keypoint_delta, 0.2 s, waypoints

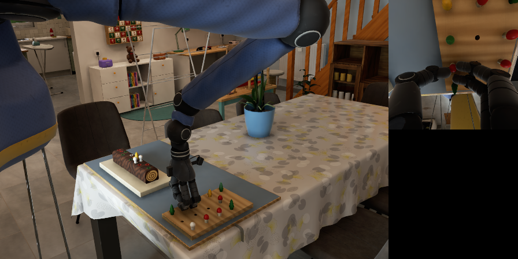R -64 626 1008, 0 100 0, 51 0 -86, 5, tips 0 -16 158, 15 14 160, -15 9 159. Camera 670, -1 34 94, 100 4 0

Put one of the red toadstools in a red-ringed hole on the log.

R498468503503500495498500504t500501499i500497499m500500500
